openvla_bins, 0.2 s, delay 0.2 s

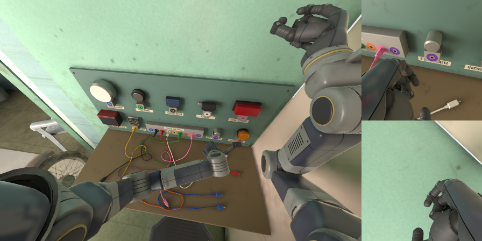R 229 -227 282, -50 -72 49, 85 -50 13, 24, tips 16 20 106, 16 74 107, 7 44 74, -10 40 66, -21 39 60. L 199 171 695, 49 46 74, 42 62 -66, 24, tips 16 -20 106, 16 -74 108, 7 -43 74, -10 -40 66, -22 -39 60. Base. Camera 757, 0 -65 -76

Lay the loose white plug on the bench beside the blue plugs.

128 128 128 128 128 128 64 128 128 128 128 128 128 128 128 128 128 128 128 128 128 128 138 140 148 135 122 127 64 128 128 128 128 128 128 128 128 128 128 128 128 128 128 128 128 128 128
